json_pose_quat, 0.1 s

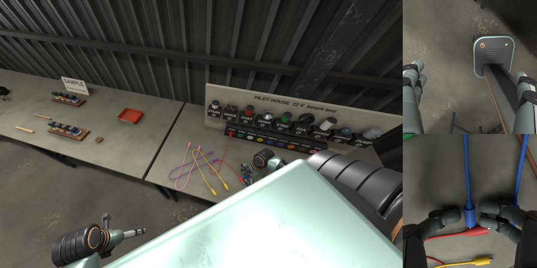R 249 -386 2, 2 14 -99, -99 15 0, 22, tips 0 -20 129, 12 20 131, -12 19 131. L 232 248 131, 0 -1 -100, -9 -100 1, 126, tips 0 75 145, 12 -74 147, -12 -74 147. Base. Head -26 53. Camera 117 -33 799, 54 -26 -80, -44 -90 0
{"right": {"position": [0.249, -0.386, 0.002], "rotation": [0.052, -0.651, 0.756, 0.047], "gripper": 0.022, "thumb": [0.000, -0.020, 0.129], "index": [0.012, 0.020, 0.131], "middle": [-0.012, 0.019, 0.131]}, "left": {"position": [0.232, 0.248, 0.131], "rotation": [0.007, 0.999, -0.044, -0.001], "gripper": 0.126, "thumb": [0.000, 0.075, 0.145], "index": [0.012, -0.074, 0.147], "middle": [-0.012, -0.074, 0.147]}, "base": [0.000, 0.000, 0.000], "head": [-0.451, 0.931]}

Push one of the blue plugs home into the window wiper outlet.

{"right": {"position": [0.248, -0.386, 0.001], "rotation": [0.053, -0.650, 0.756, 0.047], "gripper": 0.015, "thumb": [0.000, -0.017, 0.129], "index": [0.012, 0.015, 0.131], "middle": [-0.012, 0.014, 0.131]}, "left": {"position": [0.231, 0.248, 0.132]}}
